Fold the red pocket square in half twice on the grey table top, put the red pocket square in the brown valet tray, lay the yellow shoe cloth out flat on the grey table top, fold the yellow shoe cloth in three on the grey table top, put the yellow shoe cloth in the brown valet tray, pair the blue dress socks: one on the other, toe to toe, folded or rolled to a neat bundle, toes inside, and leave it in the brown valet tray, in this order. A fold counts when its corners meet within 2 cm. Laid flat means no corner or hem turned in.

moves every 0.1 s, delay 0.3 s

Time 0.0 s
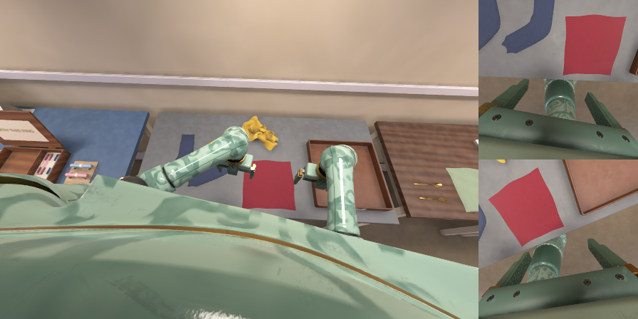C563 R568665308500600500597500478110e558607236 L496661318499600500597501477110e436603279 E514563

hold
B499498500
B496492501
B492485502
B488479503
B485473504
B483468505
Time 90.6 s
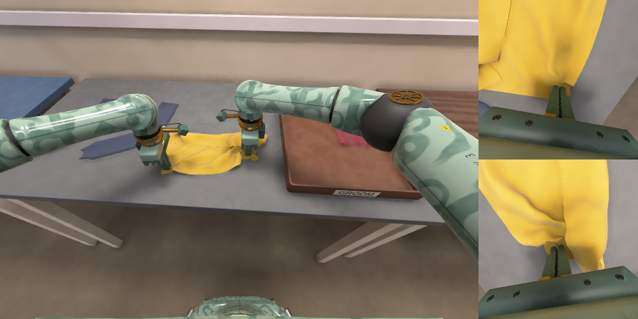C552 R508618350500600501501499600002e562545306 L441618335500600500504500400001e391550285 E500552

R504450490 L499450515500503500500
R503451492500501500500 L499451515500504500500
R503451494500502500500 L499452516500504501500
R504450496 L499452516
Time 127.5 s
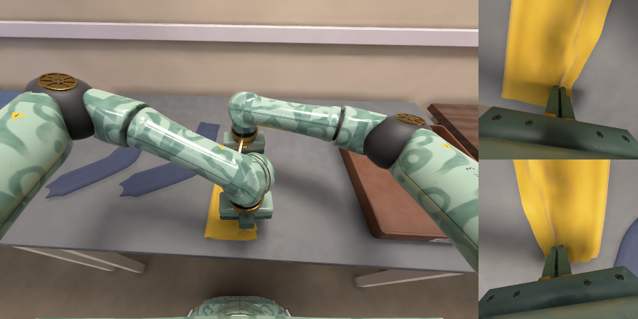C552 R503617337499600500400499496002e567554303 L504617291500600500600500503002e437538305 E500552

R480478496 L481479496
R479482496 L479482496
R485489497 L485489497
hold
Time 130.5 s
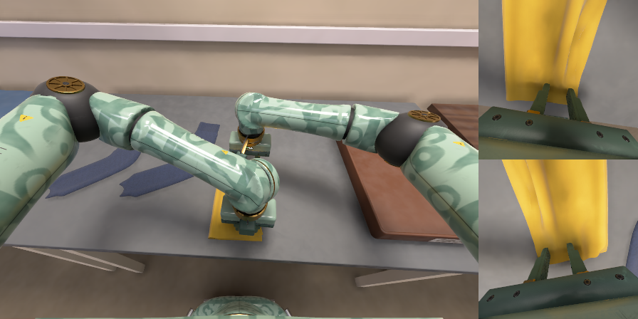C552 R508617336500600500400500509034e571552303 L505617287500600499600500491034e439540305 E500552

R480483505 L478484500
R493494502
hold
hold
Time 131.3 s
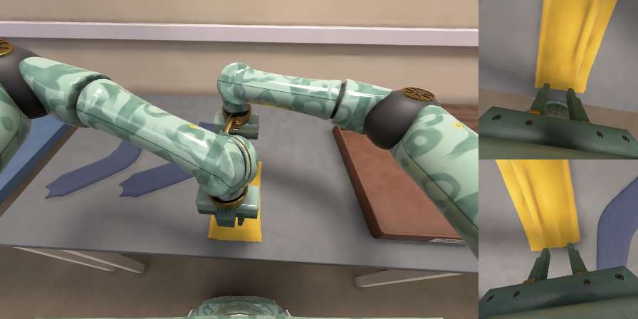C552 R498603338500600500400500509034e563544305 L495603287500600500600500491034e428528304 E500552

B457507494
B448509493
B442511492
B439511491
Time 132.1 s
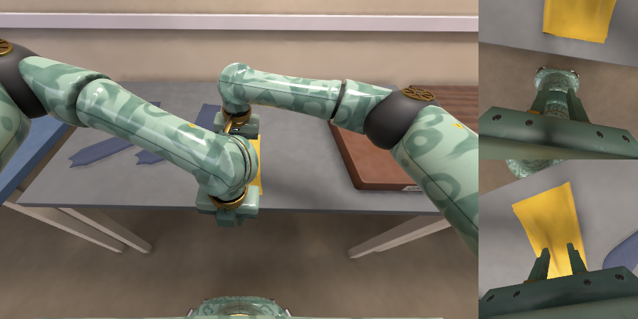C552 R499603338500600500400500509034e563544309 L495603287500600500600500491034e429527307 E500552

R500501501 B474504497
B487502498
hold
hold
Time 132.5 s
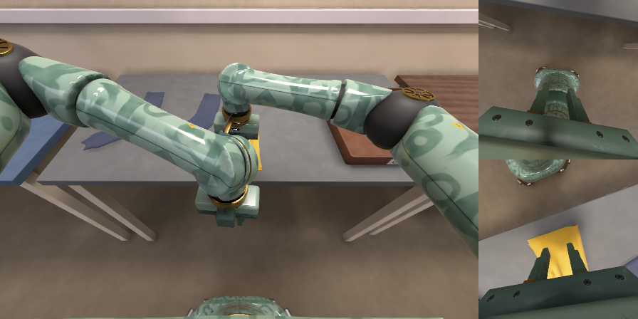C552 R499603338500600500400500509034e563544307 L495603287500600500600500491034e428528306 E500552

hold
hold
R509500503499512501500 L493499516505512496500
R518500508498524502500 L486500534510524492500
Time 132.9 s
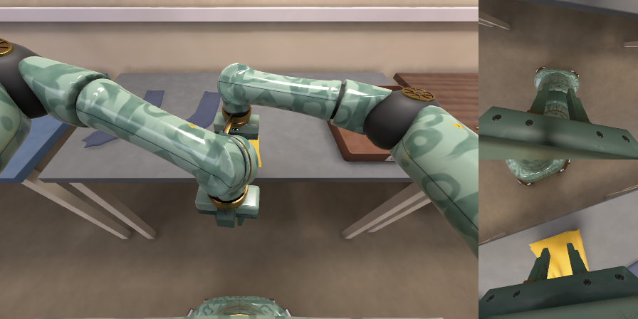C552 R498604338500600500400500509034e563544305 L495603287500600500600500491034e428527303 E500552

R521500510498529501500 L483500542512529491500
R521500509498530501500 L484500542513529491500
R520500509498530502500 L486500542514529493500
R517501509498530502500 L488501543514530495500
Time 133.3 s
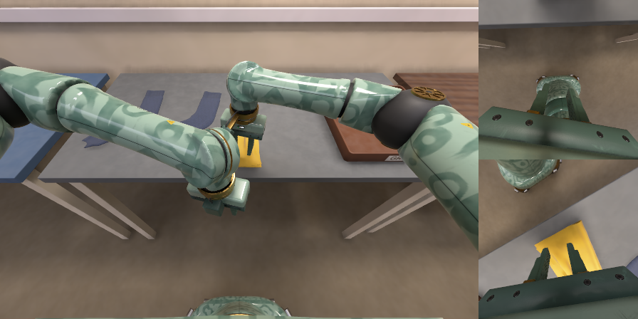C552 R503604340498600498405499531034e566543305 L491603296508599508595495468034e420530302 E500552

R513504509497531503500 L493504546511531498500
R507507508498532504497 L498507547508531501497
R501509507498531505500 L505509547504530504497
R497510506498530505500 L509510545501530505500
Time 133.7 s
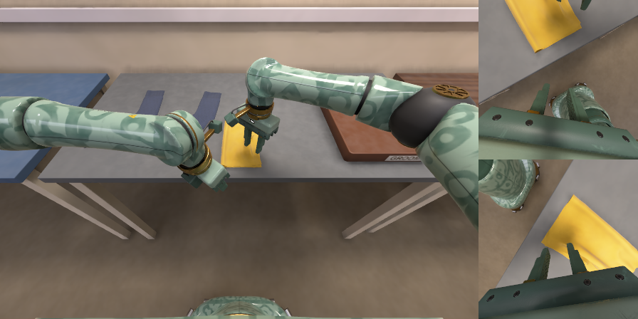C552 R511604345494600497429498570034e573542305 L485604315523595519571497430034e403539295 E500552

R495510505498530506500 L512511545499530505500
R494511505498529506500 L512512544498529505500
R494513504498524506500e502505499 L511513538498525504500
R495515503498519505500 L509515529499520502500
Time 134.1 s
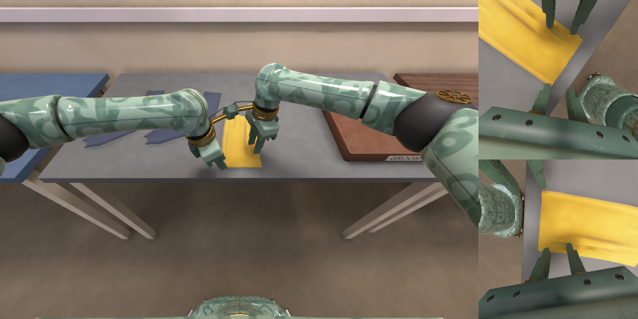C552 R511608348485599498468497595031e575544304 L487608335525596511533502406031e407543297 E500552

R497516501498511503500 L506516516500512501500
R499516498 L503516503
R500510489 L502510489
R501503480501499500497 L501504479500499499497
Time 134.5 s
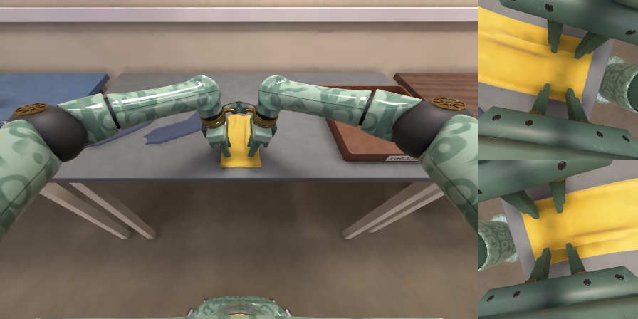C552 R509615350478597501501500600031e576547303 L490614349522598499499500400031e424549302 E500552

R501503474500499499496 L501503474500498499500
R501504474499498499500 L501503472
R501504474499498500503 L501503472499499500500
R501503474 L501503474499499500500
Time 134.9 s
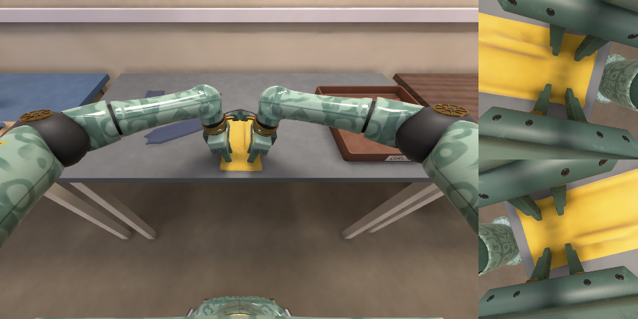C552 R509617345477597501502499600027e578549303 L491617345523597500498500400028e424551301 E500552

R501503483 L501503482
R501504493500499499500 L500503492499500500503
hold
hold
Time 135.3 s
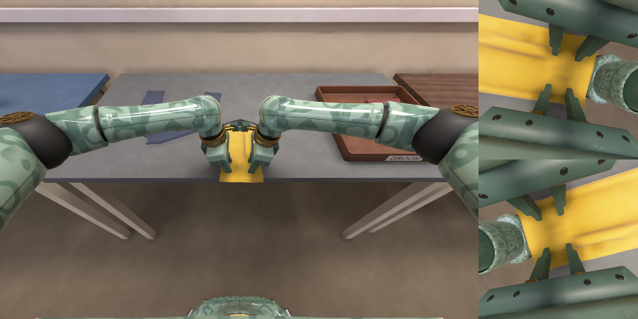C552 R509617335477597501500499600030e584548301 L491617335523597501500501400028e417551300 E500552

L500503498499499501497
hold
hold
hold
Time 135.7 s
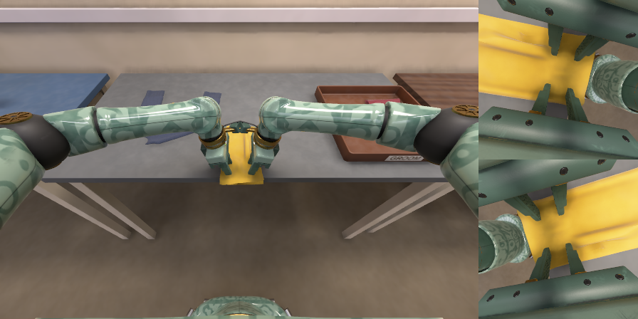C552 R509617334477597501500499600030e585548301 L491617334523597501500501400031e416551299 E500552

R501482497 L500481498501500500503
R504463494504499500508 L497463494504500500510
R511464483516499500500 L489464483515500500500
R520479470527500500507 L481480469526501499507
R523490464533500500500 L478491463532501499500
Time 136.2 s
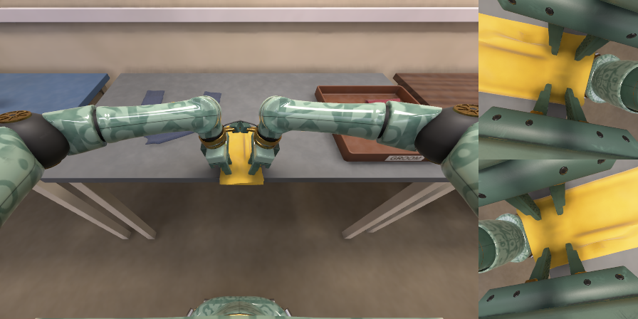C552 R510615333478597500500500600030e585546301 L491614333522597501501501400031e416549299 E500552

R521495465535499500504 L479496464534501499504
R513501472535499501500 L486502471535500499500
R505507481535499501500 L495508480535500498500
R495515492535500500500 L506515492534500499500
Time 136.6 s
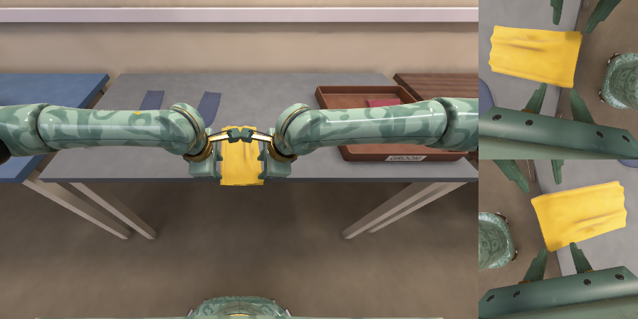C552 R517605323477591533499466594045e600541296 L484604323523592533500534406045e401544294 E500552

R487521500535501500500e475558494 L514521500535500499500
R482526505536501500500e466555493 L519526505536500500500
R480526506534501499500e464549492 L520526505533499500500
R486517503521500499500 L514517502521500500500
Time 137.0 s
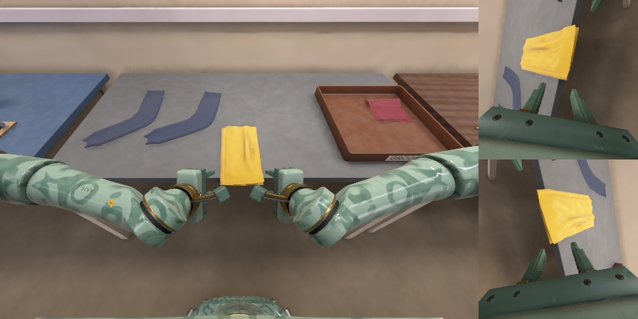C552 R519607315475563573499424565049e602557291 L482607315524563574500576435049e398560287 E500552

R495507500508500499500 L506507500
R499501500502500499500 L501501500502500501500
L501501500
hold
